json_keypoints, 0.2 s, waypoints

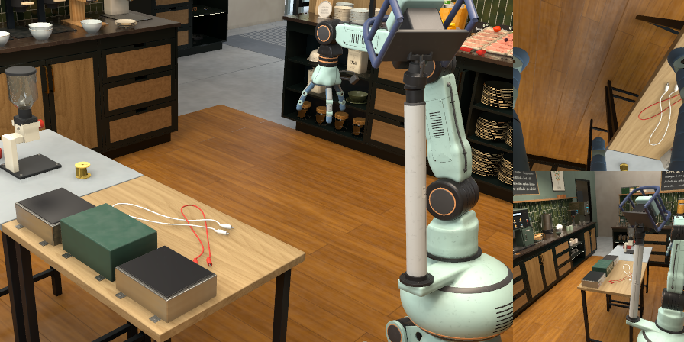R 429 82 1144, 0 0 -100, 0 100 0, 142, tips 0 -82 147, 71 41 147, -71 41 147. Base. Camera -1037 1471 1796, 73 -56 -40, -60 -80 4
{"arm": {"points": [428.3, 81.7, 1263.6, 428.6, 0.5, 1143.7, 428.6, 162.6, 1143.5], "thumb": [0.0, -81.8, 146.7], "index": [70.7, 40.8, 146.7], "middle": [-70.7, 40.8, 146.7]}, "base": [0.0, 0.0, 0.000]}

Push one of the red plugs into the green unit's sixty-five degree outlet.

{"arm": {"points": [429.5, 81.2, 1263.2, 429.6, 0.2, 1143.2, 429.6, 162.3, 1143.2]}, "base": [39.9, -24.6, 0.095]}
